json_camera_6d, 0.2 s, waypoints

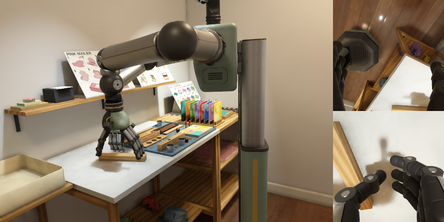R -231 181 1323, 6 97 22, -32 22 -92, 7, tips 0 -13 145, 23 12 147, 0 12 147, -23 12 147. L -161 141 913, 7 97 22, -98 2 20, 126, tips 0 76 145, 23 -74 147, 0 -74 147, -23 -74 147. Base. Camera 560, -6 -98 -21
{"right": {"position": [-0.231, 0.181, 1.323], "rotation": [0.947, 0.017, -0.321, -0.316, 0.224, -0.922], "gripper": 0.007, "thumb": [0.000, -0.013, 0.145], "index": [0.023, 0.012, 0.147], "middle": [0.000, 0.012, 0.147], "ring": [-0.023, 0.012, 0.147]}, "left": {"position": [-0.161, 0.141, 0.913], "rotation": [-0.191, 0.225, -0.955, -0.979, 0.023, 0.201], "gripper": 0.126, "thumb": [0.000, 0.076, 0.145], "index": [0.023, -0.074, 0.147], "middle": [0.000, -0.074, 0.147], "ring": [-0.023, -0.074, 0.147]}, "base": [0.000, 0.000, 0.000]}

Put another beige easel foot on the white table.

{"right": {"position": [-0.201, 0.171, 1.361], "rotation": [0.985, -0.019, -0.173, -0.164, 0.224, -0.961], "gripper": 0.028, "thumb": [0.000, -0.025, 0.145], "index": [0.023, 0.024, 0.147], "middle": [0.000, 0.024, 0.147], "ring": [-0.023, 0.024, 0.147]}, "left": {"position": [-0.161, 0.140, 0.914], "rotation": [-0.192, 0.223, -0.956, -0.979, 0.023, 0.202], "gripper": 0.126, "thumb": [0.000, 0.076, 0.145], "index": [0.023, -0.074, 0.147], "middle": [0.000, -0.074, 0.147], "ring": [-0.023, -0.074, 0.147]}, "base": [0.000, 0.000, 0.000]}
